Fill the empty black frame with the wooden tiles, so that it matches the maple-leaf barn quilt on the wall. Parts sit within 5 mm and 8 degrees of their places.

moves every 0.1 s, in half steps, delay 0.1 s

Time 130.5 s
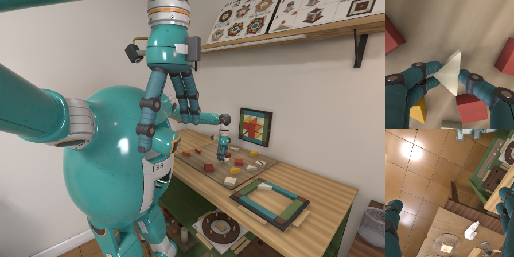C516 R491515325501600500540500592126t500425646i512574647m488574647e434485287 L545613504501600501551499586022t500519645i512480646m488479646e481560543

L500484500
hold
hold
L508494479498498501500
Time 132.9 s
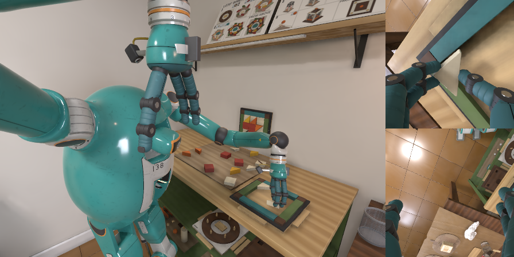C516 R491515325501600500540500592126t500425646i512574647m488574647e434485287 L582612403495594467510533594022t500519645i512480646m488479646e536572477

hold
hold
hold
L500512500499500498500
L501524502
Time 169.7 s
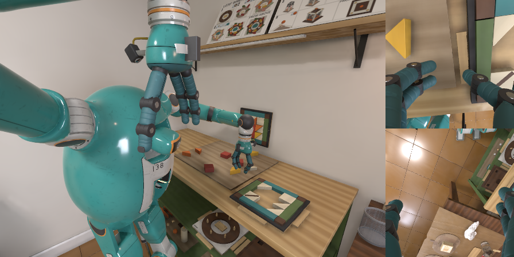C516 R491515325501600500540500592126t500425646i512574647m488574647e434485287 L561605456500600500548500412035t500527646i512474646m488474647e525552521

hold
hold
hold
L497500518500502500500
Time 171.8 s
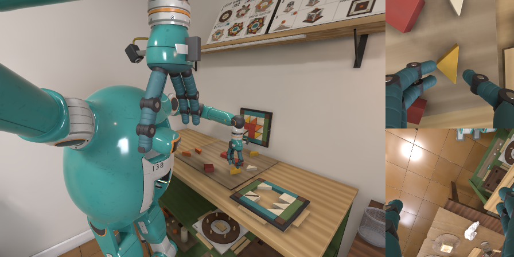C516 R491515325501600500540500592126t500425646i512574647m488574647e434485287 L557613479500600501536501407035t500527646i512474646m488474647e508550535

L500526500t500496499i500502500m500503500
L500516500t500499500m500502500
L500508500t500496499i500503499m500503499
Lt500501500i500501500m500501500
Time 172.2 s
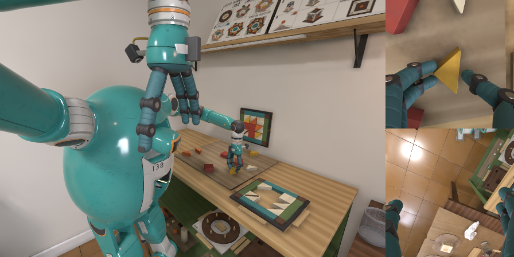C516 R491515325501600500540500592126t500425646i512574647m488574647e434485287 L557617480500600501536501407032t500524645i512475646m488476647e508552535

hold
Lt500497500i500503500m500503500
Li500504500m500505500
Lt500496500i500504500
Lt500496500i500504500m500505500
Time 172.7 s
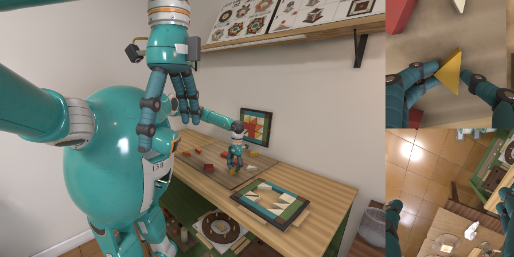C516 R491515325501600500540500592126t500425646i512574647m488574647e434485287 L557618479500600501536501407026t500522645i512478646m488479647e508553535

Lt500499500i500501500m500501500
Lt500495498i500503499m500503499
Lt500492497i500505498m500506498
Lt500491497i500506498
L500498500t500491497i500507498m500508497
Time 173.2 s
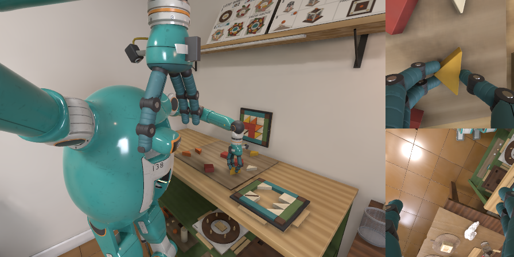C516 R491515325501600500540500592126t500425646i512574647m488574647e434485287 L557618479500600501536501407023t500520645i512479646m488480647e508553535

L500488500
L500476500
L500464500m500507498
L500458500
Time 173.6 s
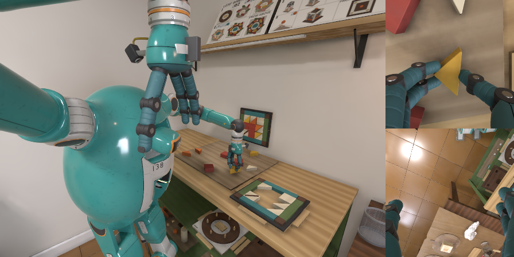C516 R491515325501600500540500592126t500425646i512574647m488574647e434485287 L557615479500600501536501407022t500520645i512480646m488481646e508551535

L502460499
L503468501
L500484500
L500496500
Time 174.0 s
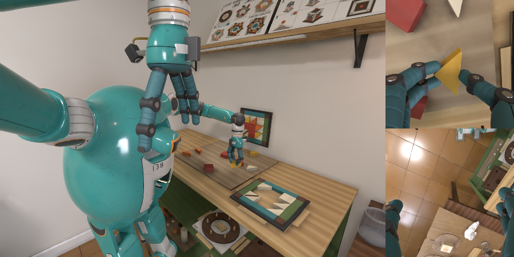C516 R491515325501600500540500592126t500425646i512574647m488574647e434485287 L557606479500600501536501407022t500520645i512480646m488481646e509546536

hold
hold
L508492479500504500500
L516486451500508500500
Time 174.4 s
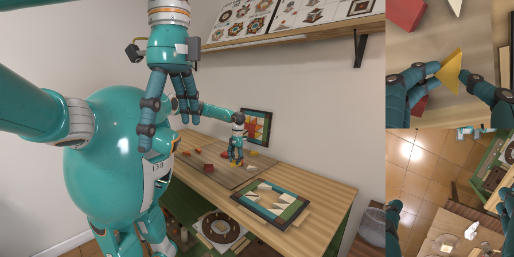C516 R491515325501600500540500592126t500425646i512574647m488574647e434485287 L558606479500600501536501407022t500520645i512480646m488481646e509546536

L526486421500514500500
L535486397500520500500e576550420
L541490381500522500500e582548399
L542498372500524500500e584520392
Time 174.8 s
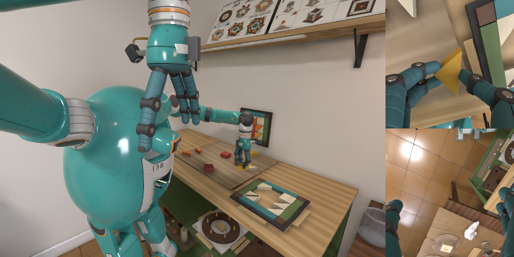C516 R492515325500600500540500592126t500425646i512574647m488574647e434486287 L565603457500600501523501403022t500520645i512480646m488481646e526556518

L544500371500524500500e575504389
L541508374500524500500e563512384
L543510374499522498500
L541516376499522498500
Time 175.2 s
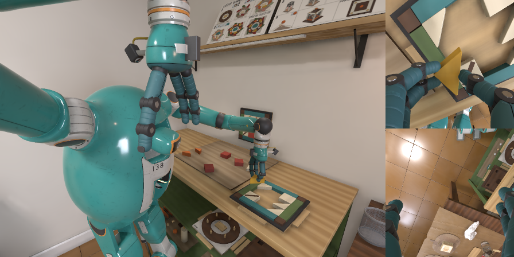C516 R492515325500600500540500592126t500425646i512574647m488574647e434485287 L574605429499600501505501400022t500520645i512480646m488481646e540558492

L536516393499520498500
L527522416499516498500
L520520442497510499500
L513514467497506499500
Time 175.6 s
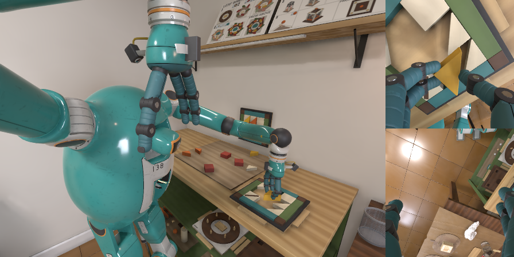C516 R491515325501600500540500592126t500425646i512574647m488574647e434485287 L581609409499600501493501400022t500520645i512480646m488481646e544558472

L507508483
hold
hold
hold
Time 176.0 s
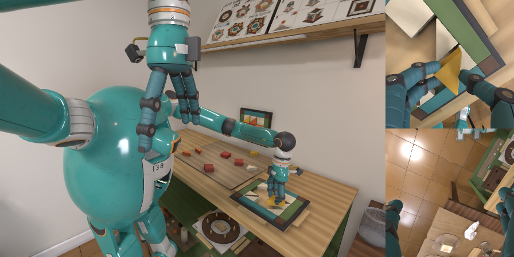C516 R491515325501600500540500592126t500425646i512574647m488574647e434485287 L582610407500600500492500400022t500520645i512480646m488481646e545558470

L499510503500502500500
L499522503500504500500
L499528503
L500526500
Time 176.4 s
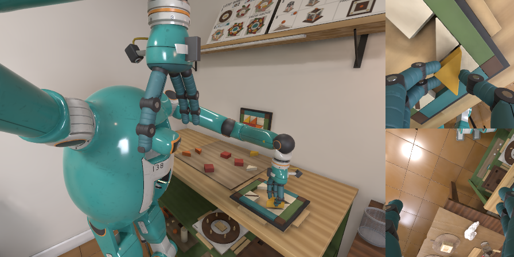C516 R491515325501600500540500592126t500425646i512574647m488574647e434485287 L582613408500600500490500401022t500520645i512480646m488481646e544559470

L502518499
hold
L501502497
L501504497t500493498i500505499m500505499
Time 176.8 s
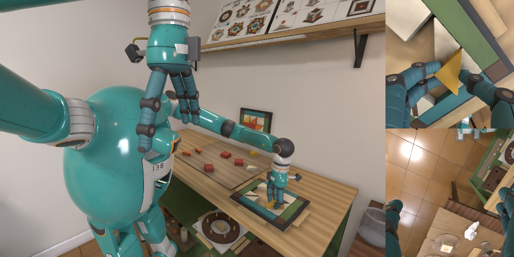C516 R491515325501600500540500592126t500425646i512574647m488574647e434485287 L582616407500600500490500401022t500520645i512480646m488481646e544560470

L500504500t500498500i500502500m500502500
Lt500501500i500499500m500499500
Lt500502500i500498500m500498500
Lt500503500i500497500m500497500
